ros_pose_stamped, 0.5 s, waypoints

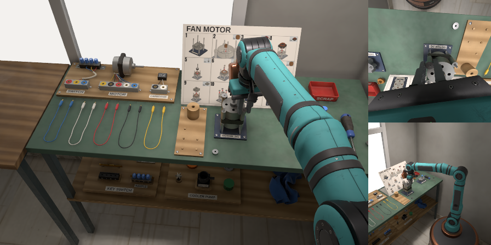R 512 339 131, 0 0 -100, -64 77 0, 20. Camera -212 151 882, 58 33 -75, 49 -87 -1
pose: {position: {x: 0.5121, y: 0.3387, z: 0.1309}, orientation: {x: 0.341, y: -0.940, z: 0.001, w: 0.001}}
gripper: {position: 0.0197}

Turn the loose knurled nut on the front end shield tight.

pose: {position: {x: 0.5127, y: 0.3396, z: 0.1317}, orientation: {x: -0.307, y: -0.952, z: 0.000, w: -0.002}}
gripper: {position: 0.0000}
